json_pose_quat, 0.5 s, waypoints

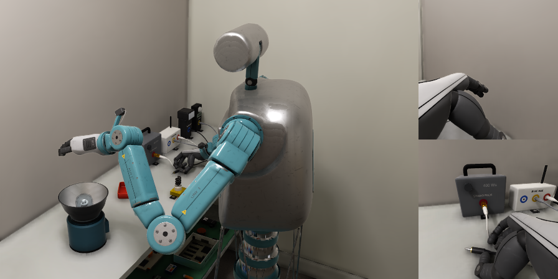R 392 -276 2, 45 50 -74, 75 -66 0, 10, tips 17 29 106, 18 65 108, 6 44 74. L 547 212 314, 45 -70 -55, -84 -54 -1, 96, tips 15 12 123, 21 -106 124, 4 -106 125. Base. Camera -64 1269 878, 19 -89 -41, -97 -22 4
{"right": {"position": [0.392, -0.276, 0.002], "rotation": [0.148, -0.851, -0.382, -0.330], "gripper": 0.010, "thumb": [0.017, 0.029, 0.106], "index": [0.018, 0.065, 0.108], "middle": [0.006, 0.044, 0.074]}, "left": {"position": [0.547, 0.212, 0.314], "rotation": [0.227, 0.770, -0.424, 0.419], "gripper": 0.096, "thumb": [0.015, 0.012, 0.123], "index": [0.021, -0.106, 0.124], "middle": [0.004, -0.106, 0.125]}, "base": [0.000, 0.000, 0.000]}

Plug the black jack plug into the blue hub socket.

{"right": {"position": [0.392, -0.275, -0.004], "rotation": [0.148, -0.853, -0.382, -0.325], "gripper": 0.011, "index": [0.017, 0.064, 0.107], "middle": [0.006, 0.044, 0.073]}, "left": {"position": [0.546, 0.212, 0.313]}, "base": [0.000, 0.000, 0.001]}
